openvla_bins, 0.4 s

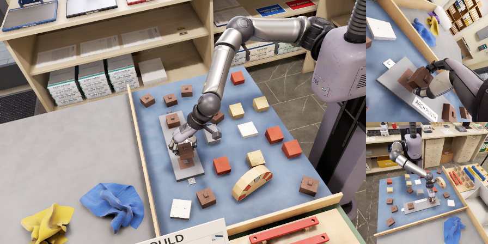R 7 96 1000, 10 67 73, -97 23 -8, 43, tips 13 11 104, 20 66 105, 6 66 105, -9 36 47. Base. Camera 868, -10 -68 -73

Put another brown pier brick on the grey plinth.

127 135 130 128 128 128 87 128 128 128 128 128 128 128 128 128 128 128 128 128 128 128
